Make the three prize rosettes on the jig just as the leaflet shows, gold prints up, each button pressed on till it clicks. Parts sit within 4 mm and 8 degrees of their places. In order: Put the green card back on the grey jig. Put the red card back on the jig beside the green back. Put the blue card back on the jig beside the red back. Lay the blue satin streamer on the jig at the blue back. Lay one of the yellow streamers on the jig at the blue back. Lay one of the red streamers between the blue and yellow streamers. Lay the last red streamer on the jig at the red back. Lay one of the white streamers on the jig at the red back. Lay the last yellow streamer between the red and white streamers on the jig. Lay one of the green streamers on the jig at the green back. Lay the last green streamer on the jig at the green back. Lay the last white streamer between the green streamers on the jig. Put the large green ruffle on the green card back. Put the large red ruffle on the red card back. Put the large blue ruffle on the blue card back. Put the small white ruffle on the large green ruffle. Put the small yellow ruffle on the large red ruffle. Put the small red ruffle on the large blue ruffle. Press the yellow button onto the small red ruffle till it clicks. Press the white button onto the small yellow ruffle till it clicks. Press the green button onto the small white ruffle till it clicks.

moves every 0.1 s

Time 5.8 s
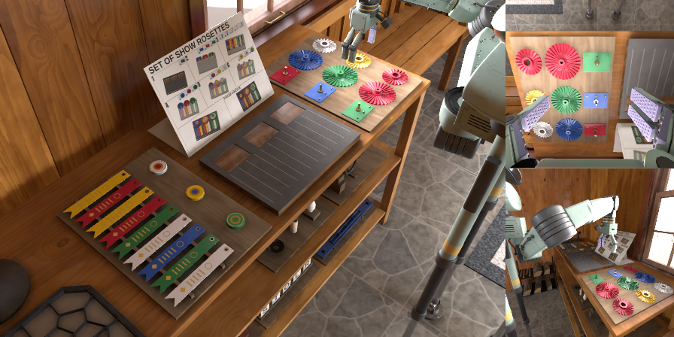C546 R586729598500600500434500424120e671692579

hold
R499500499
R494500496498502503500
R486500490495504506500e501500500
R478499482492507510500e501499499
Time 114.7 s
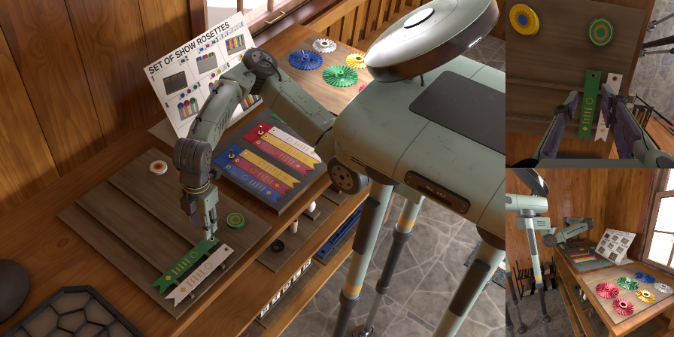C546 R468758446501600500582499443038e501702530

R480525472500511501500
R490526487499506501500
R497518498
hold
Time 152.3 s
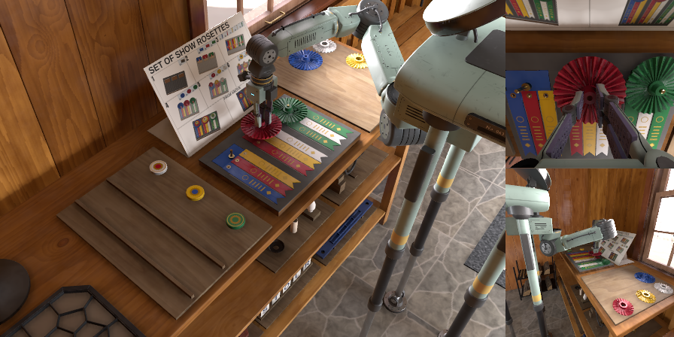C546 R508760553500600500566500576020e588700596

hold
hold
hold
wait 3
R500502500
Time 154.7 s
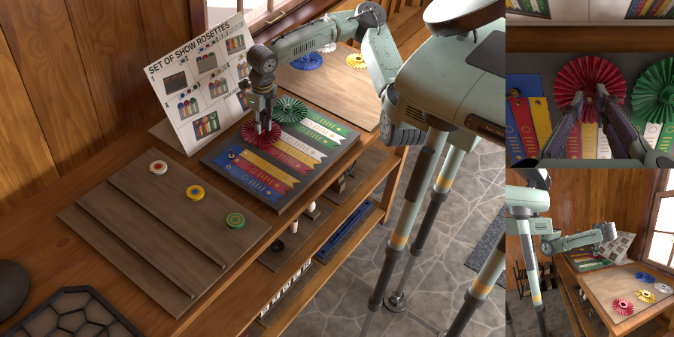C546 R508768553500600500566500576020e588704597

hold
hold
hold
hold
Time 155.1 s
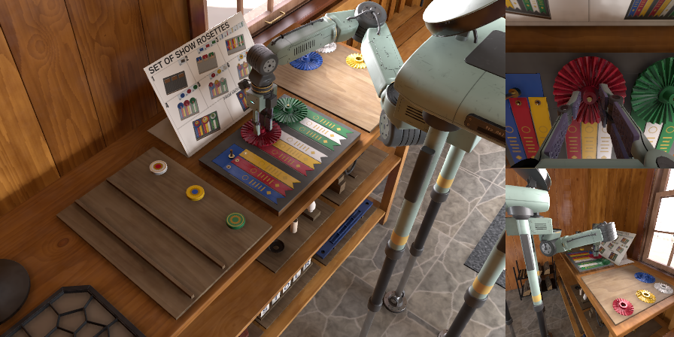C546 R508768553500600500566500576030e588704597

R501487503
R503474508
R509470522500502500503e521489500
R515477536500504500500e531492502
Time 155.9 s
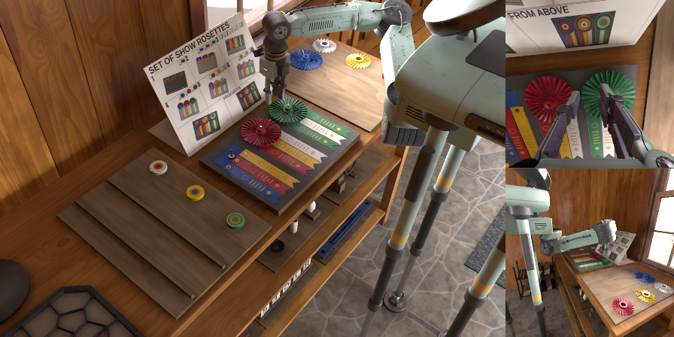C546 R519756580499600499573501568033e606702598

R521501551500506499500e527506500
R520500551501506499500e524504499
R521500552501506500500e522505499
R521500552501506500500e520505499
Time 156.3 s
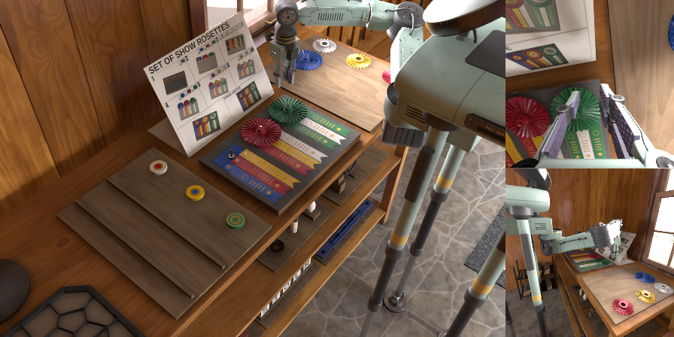C546 R528756601500600500579501562033e617705598

R521501552500506500500e516505499
R520501551500505500500e512505499
R521500551501506500500e510504499
R521500552501506500500e506504500
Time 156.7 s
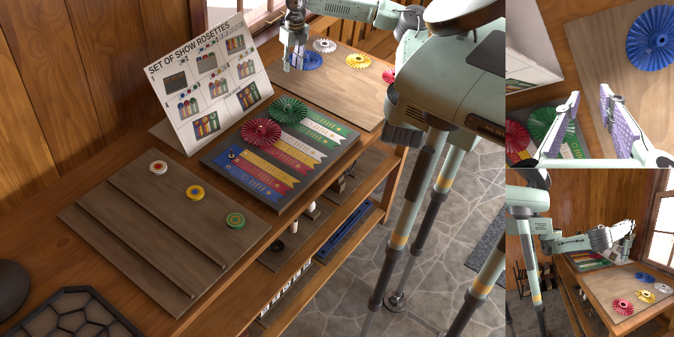C546 R537757622500600499583501555033e623707598

R521500552501506500500e502504501
R520500551501506500500e500504501
R521500551501506500500e496503502
R520501550501506500500e493504503
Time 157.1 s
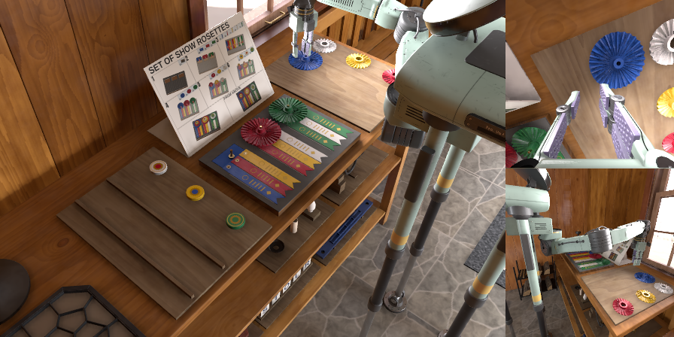C546 R545757644500600499588501548033e623709598

R519509549501505500500e489507505
R517517544501505499500e488509505
R510524528
R505525514501502500500
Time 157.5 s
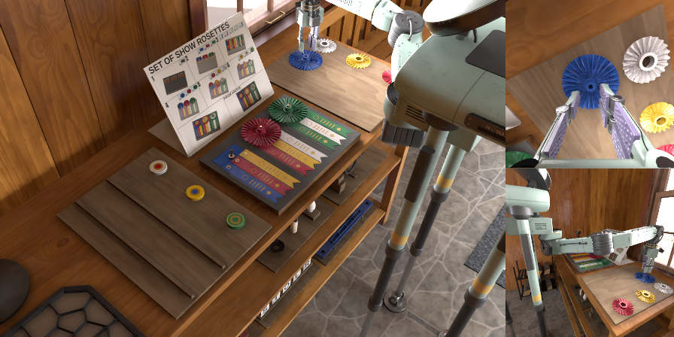C546 R552764659500600499590500543033e619713600

R500517503
hold
hold
hold
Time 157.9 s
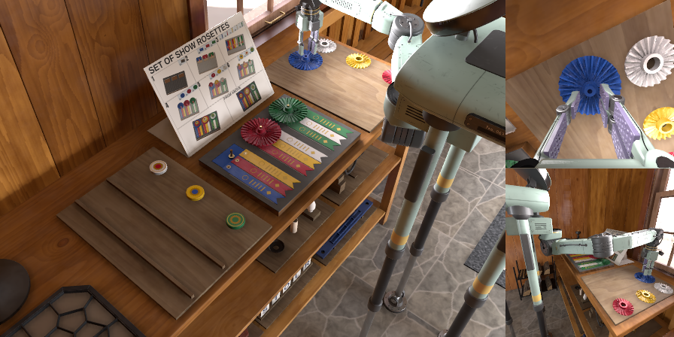C546 R552767659500600500591500542033e620715600

hold
R500507501
R500514501
R500517500
R500514500
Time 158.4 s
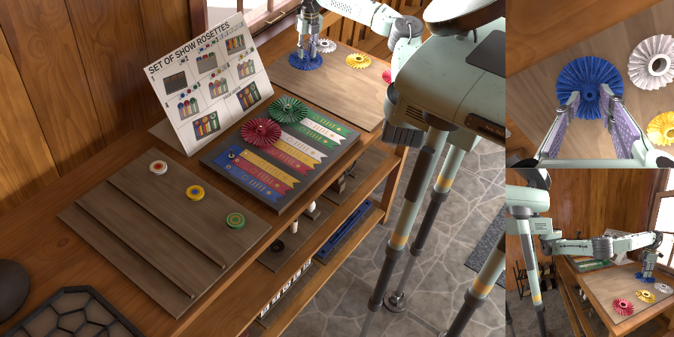C546 R552771659500600500591500542033e620717600

R500508500
hold
hold
R500500500500500500483
R500500500
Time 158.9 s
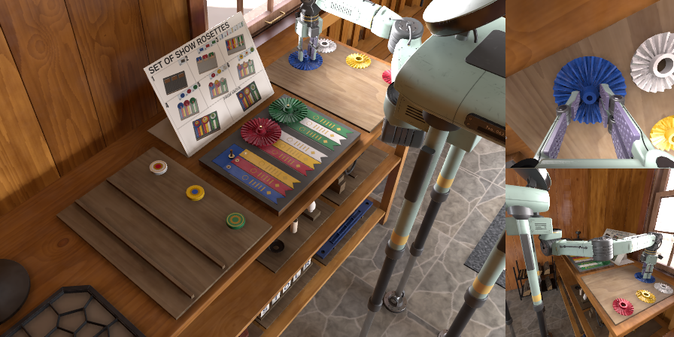C546 R552773659500600500591500542033e620719601

hold
hold
hold
hold
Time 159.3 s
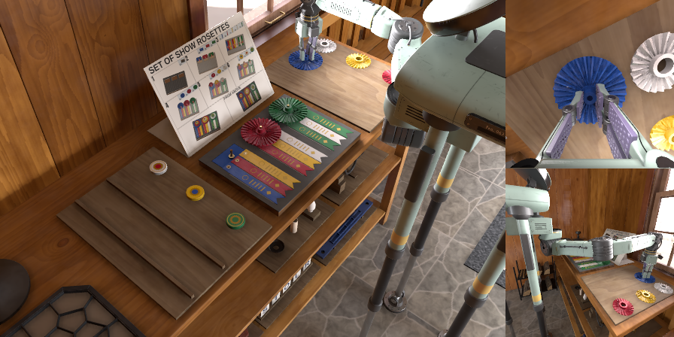C546 R552773659500600500591500542020e620719601

hold
R500500500500500500495
hold
hold
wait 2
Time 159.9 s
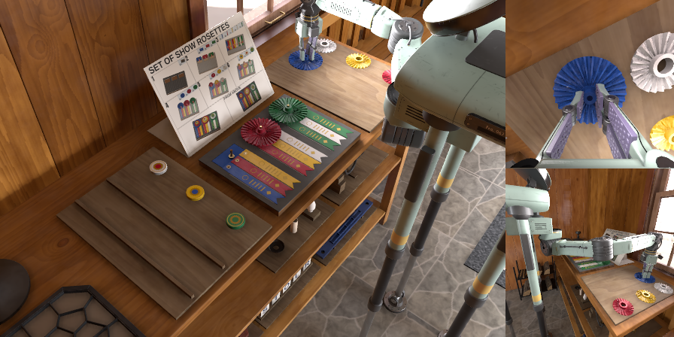C546 R552773659500600500591500542020e620719601

R500485500e498490499
R499471498e498482497
R497459487500499500500e502478495
R494462473500498500500e508480494
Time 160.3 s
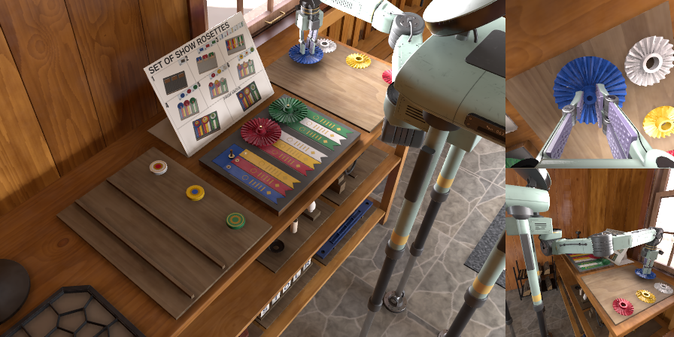C546 R551764657500600500590500543020e620713600

R491474460500496500500e515484493
R490489451499496500500e517491494
R488498446499496500500e516495495
R488500444499496500500e514496495
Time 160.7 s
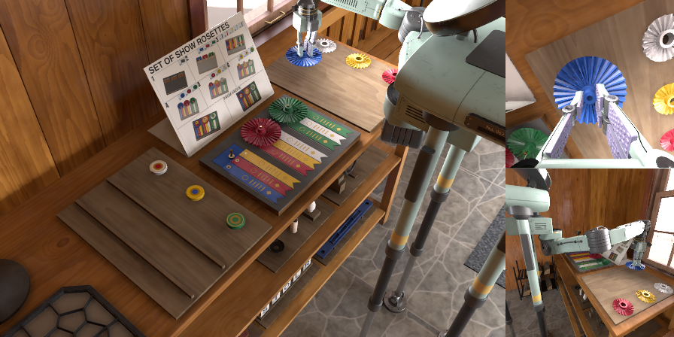C546 R547757639500600501588500547020e627708597

R487500444499496500500e509495496
R486501445499496500500e503496498
R484500445499495500500e499496499
R482500445499495500500e494495500
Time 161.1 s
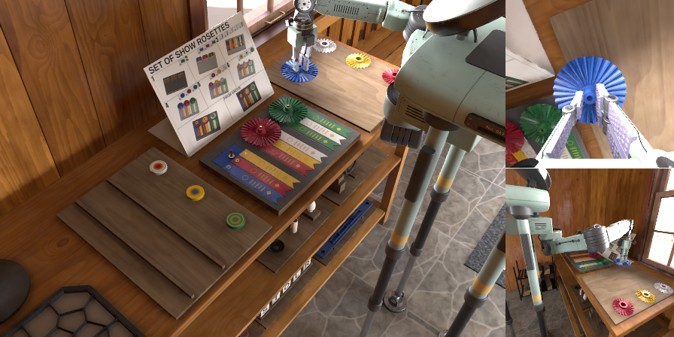C546 R541757616500600501585500553020e629706596

R480500447499496500500e488496502
R478500447499496500500e483495503
R476501449499495500500e478494503
R474501449499495500500e472493503
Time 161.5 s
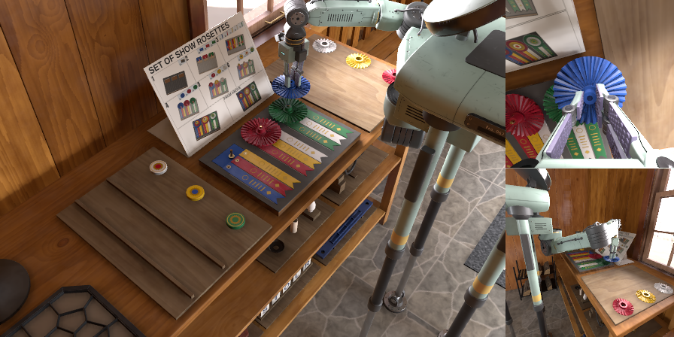C546 R532757595500600501581500558020e622703596

R472500451499495500500e467493503
R470499452499495500500e463494503
R468500453500495500500e459494501
R467500453500495501500e457494499
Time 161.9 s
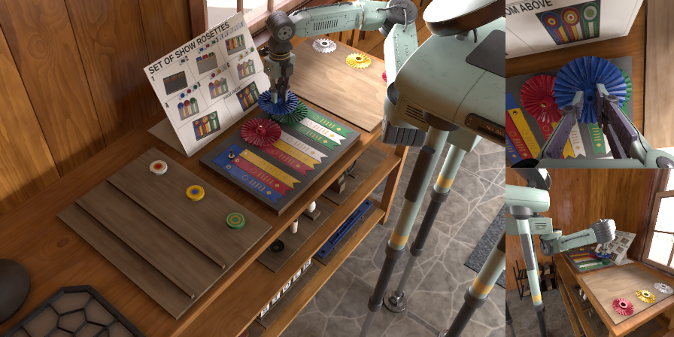C546 R520757575501600500577499564020e607700597

R467500454500495501500e453504500
R467500454499496500500e450512500
R467501455499496500500e449509495
R467500454500495500500e450500489
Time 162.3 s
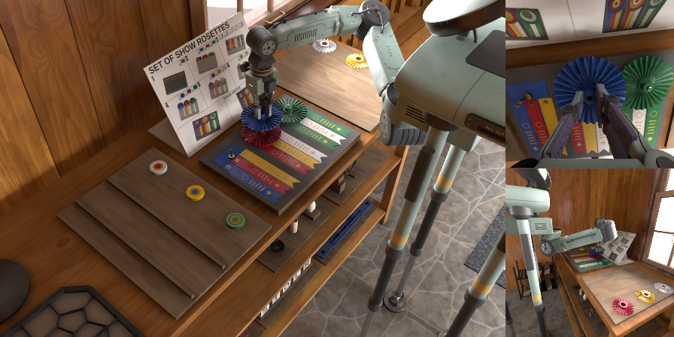C546 R506757556501600500573500568020e587702596

R467499454500495501500e452496485
R468500455500495501500e454496482
R468500455499495501500e454497479
R469501456500496500500e455499477
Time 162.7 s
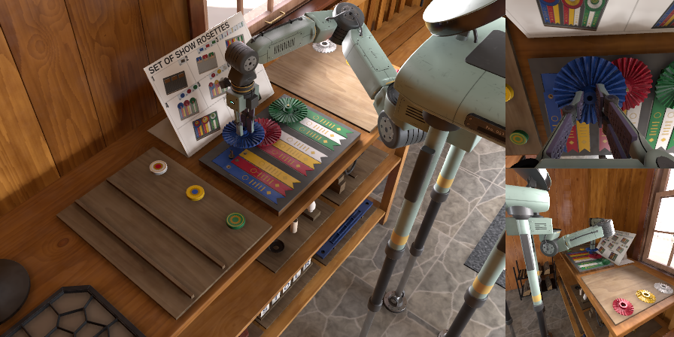C546 R493757537500600500568500574020e567701589

R476507467500497501500e466503482
R485513480500498501500e480506490
R493511492e492505497
hold
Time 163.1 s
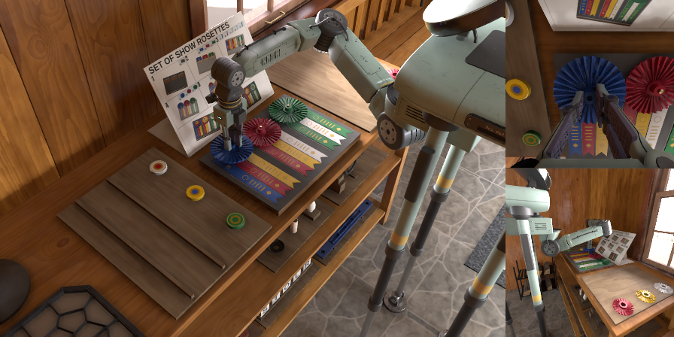C546 R486760527500600500565500576020e556702584

R500500500
hold
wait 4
R500501500
R500503500
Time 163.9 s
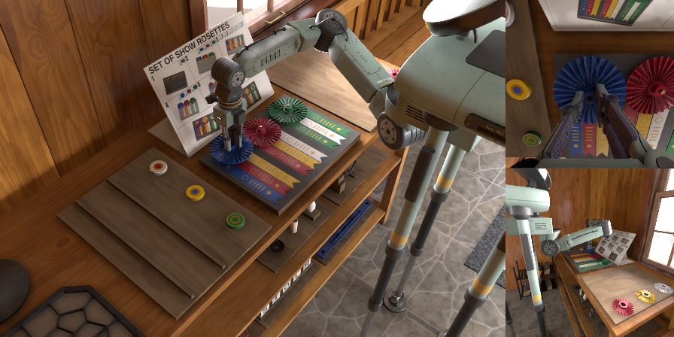C546 R486761527500600500566500576020e556702584

R500505500
R500506500
R500506500
R500506500
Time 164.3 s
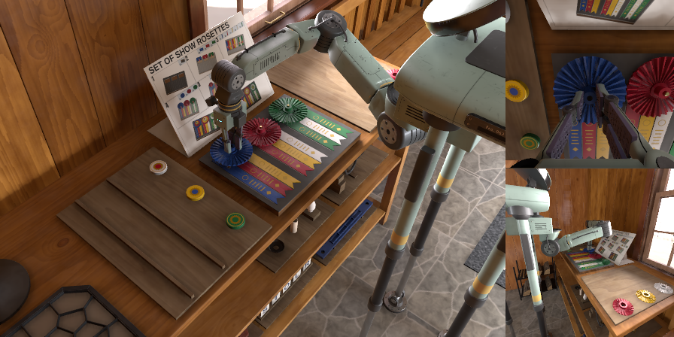C546 R486763527500600500566500576020e556703584

R500505500
R500505500
R500505500
R500506500
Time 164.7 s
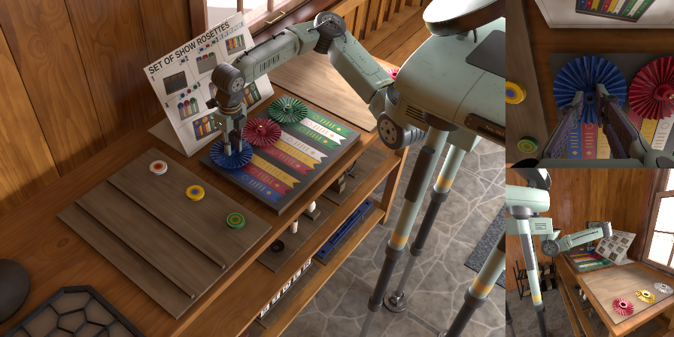C546 R486765527500600500566500576020e556705584

R500506500
R500506500
R500506500
R501504500
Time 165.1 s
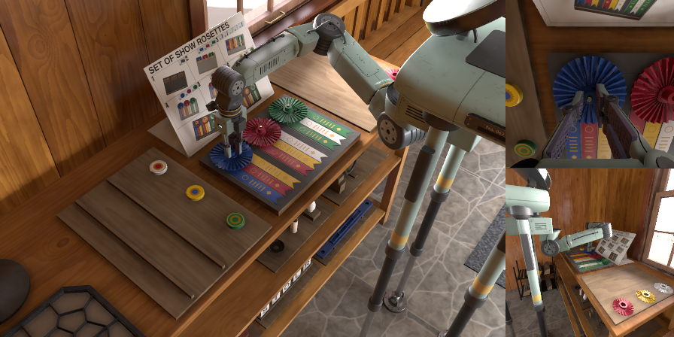C546 R486768527500600500565500576020e556706585

R501502500
R500500500
Re500497499
hold
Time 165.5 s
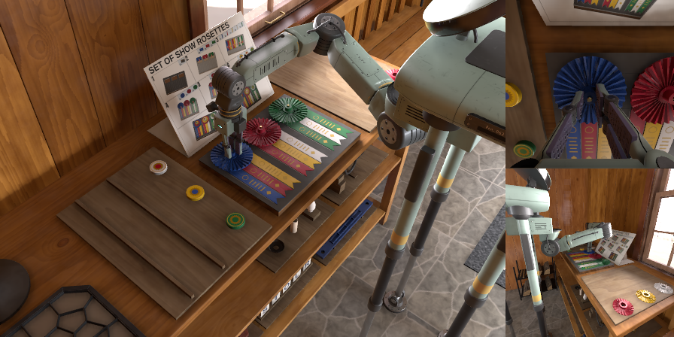C546 R486768527500600500566500576020e556706585

hold
R500500500500499500510
hold
hold
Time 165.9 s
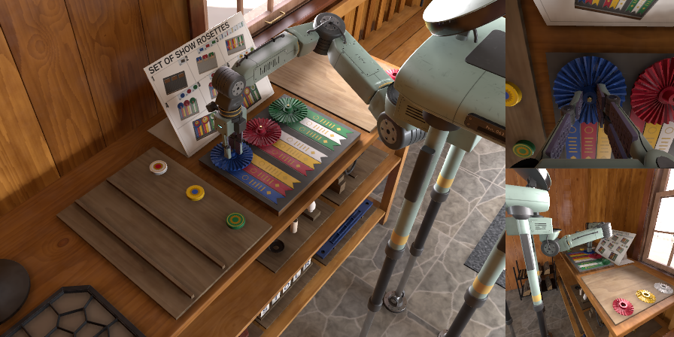C546 R486768527500600500565500576026e556706585

hold
hold
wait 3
R502486503500501500500
R505473508500502500514
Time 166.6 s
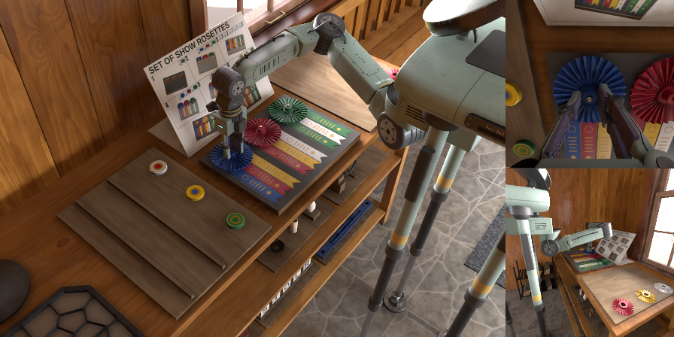C546 R486766528500600500565500576030e556705585

R512470523500504500500e523486509
R520478537500505500500e535488515
R525488547500507500500e544495520
R527496549500508500500e545501520
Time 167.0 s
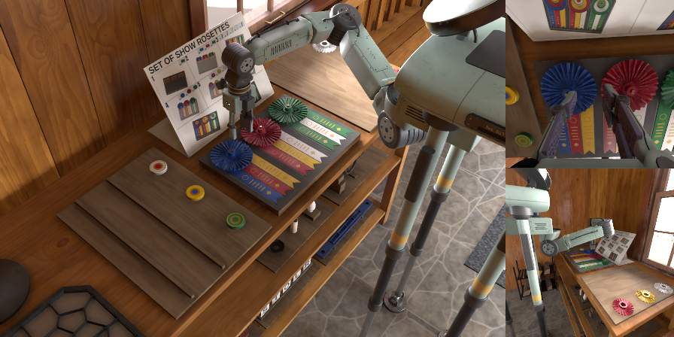C546 R493757541499600500570500571044e569701590

R528500550500508499500e545503518
R528501551500508499500e545503515
R528501551500507499500e545504512
R527500550500507500500e543504509
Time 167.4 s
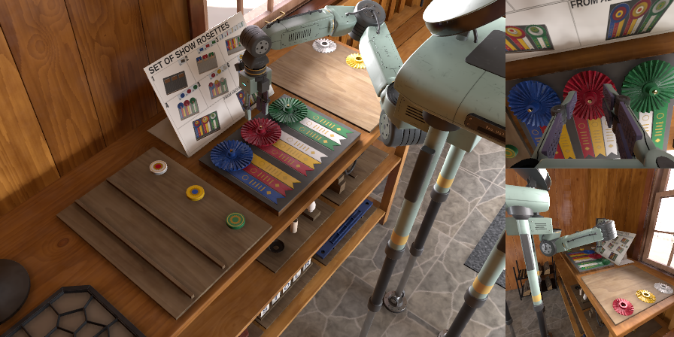C546 R505757562500600500578500563044e588702597

R527500550500508500500e541505507
R527500550500508500500e539505505
R528500550500508499500e537505503
R528500551501508499500e535505501
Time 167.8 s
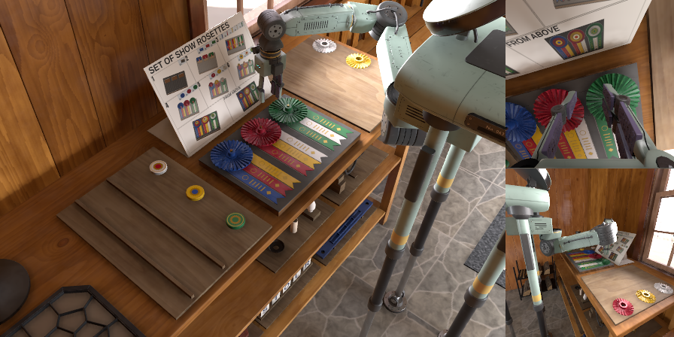C546 R516757582500600499584501554044e605705599

R528500551501508500500e532504499
R527500550501507500500e529503498
R528500550500508500500e526504498
R527500550500508499500e523505498
